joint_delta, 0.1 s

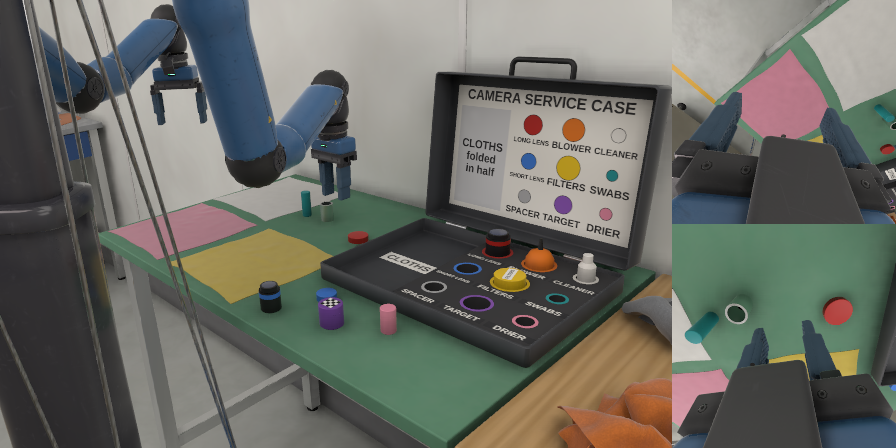R joints 18 8 100 0 -109 25, 460 -343 87, 0 0 -100, -68 -73 0, 42. L joints -18 42 74 0 -115 18, 623 38 231, 0 0 -100, 0 -100 0, 94. Torso joints 736. Base. Camera -799 -476 498, 93 10 -36, 9 -99 -6

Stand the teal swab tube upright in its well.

R447536455503511554500 B500500500
